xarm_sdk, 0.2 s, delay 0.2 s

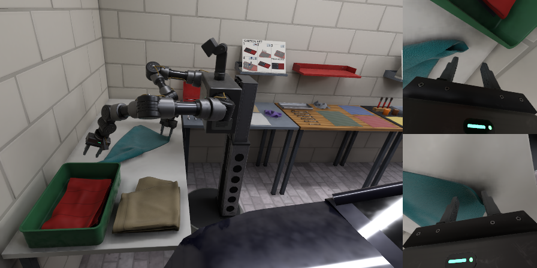R 360 -133 836, 21 3 -98, -90 39 -18, 52. L 747 232 911, 50 -8 -86, 84 29 45, 52. Base. Camera 346 1347 1626, -14 -87 -46, -99 12 7
right.set_servo_cartesian([359.9, -133.3, 836.0, -169.6, 6.3, -112.4])
right.set_gripper_position(402)
left.set_servo_cartesian([746.5, 231.7, 911.4, 152.4, 12.5, 102.8])
left.set_gripper_position(402)
base.move(0.0, 0.0, 0.0)

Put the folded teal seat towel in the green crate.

right.set_servo_cartesian([358.4, -133.0, 841.3, -169.7, 6.3, -112.4])
right.set_gripper_position(401)
left.set_servo_cartesian([746.2, 231.7, 915.7, 152.5, 12.4, 102.8])
base.move(0.1, 0.0, 0.0)
